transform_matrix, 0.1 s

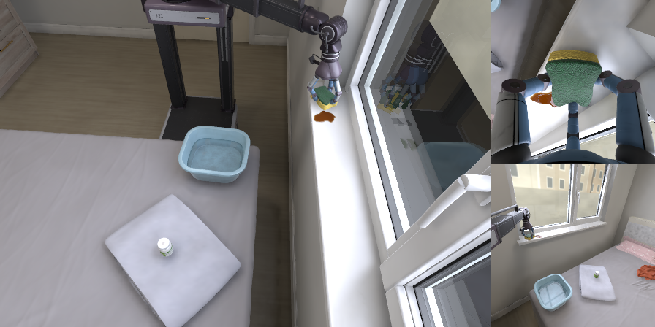R 529 645 471, 14 12 -98, -10 99 10, 54, tips 0 -36 145, 30 18 145, -30 17 145. Camera 1431 398 1198, -61 -3 -79, -7 100 2
matrix: -0.985 -0.101 0.138 0.529 -0.085 0.990 0.116 0.645 -0.148 0.103 -0.984 0.471; gripper: 0.054; thumb: 0.000 -0.036 0.145; index: 0.030 0.018 0.145; middle: -0.030 0.017 0.145

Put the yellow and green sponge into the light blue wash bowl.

gripper: 0.036; thumb: 0.000 -0.028 0.144; index: 0.019 0.011 0.142; middle: -0.019 0.011 0.142
